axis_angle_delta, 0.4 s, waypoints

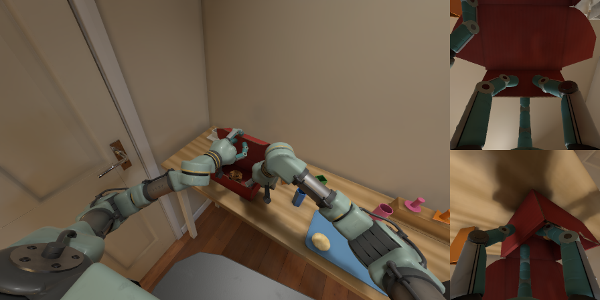R 556 89 76, 33 25 -91, 11 95 31, 38, tips 0 -27 147, 22 13 146, -24 13 146. L 587 182 230, 96 -21 -16, 10 86 -50, 31, tips 0 24 147, 19 -11 147, -22 -13 147. Base. Head 23 41. Camera 104 35 627, 69 29 -66, 39 -92 0

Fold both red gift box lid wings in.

right position: 0.2 -2.5 6.7; rotation: 0.39 0.34 -0.86 0.1; gripper: 3.6; thumb: 0.0 0.1 0.0; index: 0.0 0.0 0.0; middle: 0.0 0.0 0.0
left position: -1.2 2.7 4.9; rotation: 0.36 0.86 -0.36 19.7; gripper: 3.7; thumb: 0.0 0.3 0.0; index: 0.4 -0.2 0.0; middle: -0.2 -0.1 -0.1
base: 0.0 0.0 0.0
